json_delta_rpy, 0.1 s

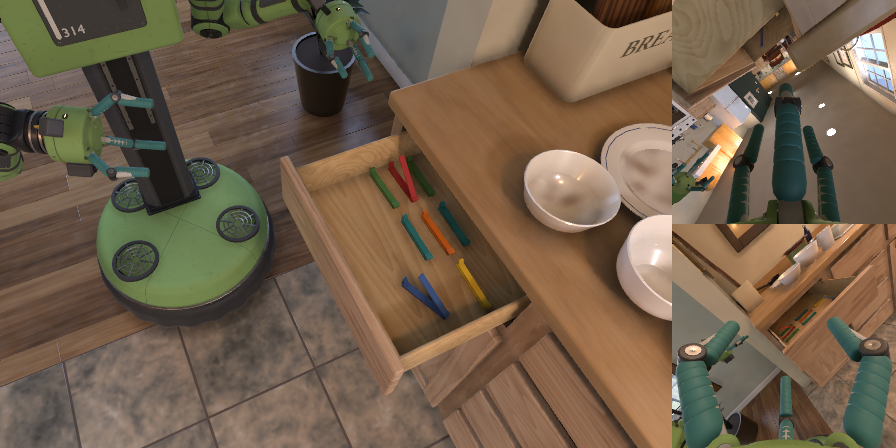R 394 21 263, 43 90 -7, 90 -44 -6, 102. L 292 430 192, 99 -7 -9, 8 99 11, 61. Camera 956 23 843, -46 27 -85, 43 90 5

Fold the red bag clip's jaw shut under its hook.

{"left": {"position": {"x": 18.4, "y": -7.9, "z": -4.1}, "rotation": {"roll": 3.0, "pitch": 2.4, "yaw": -1.4}, "grip": 0.21}}
